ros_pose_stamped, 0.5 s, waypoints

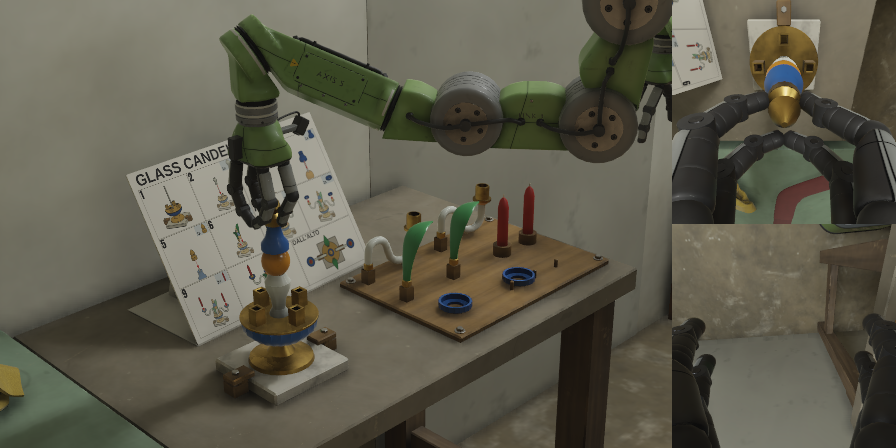R 390 -424 975, 0 0 -100, 6 100 0, 126, tips 18 -74 147, 18 74 147, -18 74 147, -18 -74 147. L 475 494 1046, 0 0 -100, -100 3 0, 22, tips 19 19 146, 18 -19 146, -18 -6 143, -18 7 143. Base. Camera -709 1431 1692, 68 -62 -40, -68 -73 -3
right_pose: {position: {x: 0.3897, y: -0.4240, z: 0.9746}, orientation: {x: -0.028, y: -1.000, z: -0.002, w: 0.001}}
right_gripper: {position: 0.1261}
right_thumb: {thumb_x: 0.0184, thumb_y: -0.0738, thumb_z: 0.1467}
right_index: {index_x: 0.0184, index_y: 0.0737, index_z: 0.1467}
right_middle: {middle_x: -0.0184, middle_y: 0.0737, middle_z: 0.1467}
right_ring: {ring_x: -0.0184, ring_y: -0.0737, ring_z: 0.1467}
left_pose: {position: {x: 0.4750, y: 0.4945, z: 1.0465}, orientation: {x: 0.695, y: -0.719, z: 0.000, w: 0.002}}
left_gripper: {position: 0.0216}
left_thumb: {thumb_x: 0.0187, thumb_y: 0.0186, thumb_z: 0.1465}
left_index: {index_x: 0.0184, index_y: -0.0190, index_z: 0.1463}
left_middle: {middle_x: -0.0184, middle_y: -0.0063, middle_z: 0.1428}
left_ring: {ring_x: -0.0184, ring_y: 0.0066, ring_z: 0.1426}
base: {forward: 0.0000, left: 0.0000, turn_left: 0.000}

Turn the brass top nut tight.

right_pose: {position: {x: 0.3895, y: -0.4237, z: 0.9751}, orientation: {x: -0.028, y: -1.000, z: -0.002, w: 0.001}}
right_index: {index_x: 0.0184, index_y: 0.0736, index_z: 0.1467}
right_middle: {middle_x: -0.0184, middle_y: 0.0736, middle_z: 0.1467}
left_pose: {position: {x: 0.4912, y: 0.4830, z: 1.0467}, orientation: {x: 0.180, y: -0.984, z: 0.001, w: 0.000}}
left_gripper: {position: 0.0070}
left_thumb: {thumb_x: 0.0185, thumb_y: 0.0082, thumb_z: 0.1427}
left_index: {index_x: 0.0184, index_y: -0.0044, index_z: 0.1411}
left_middle: {middle_x: -0.0184, middle_y: -0.0032, middle_z: 0.1411}
left_ring: {ring_x: -0.0184, ring_y: 0.0032, ring_z: 0.1411}
base: {forward: 0.0000, left: -0.0001, turn_left: 0.000}
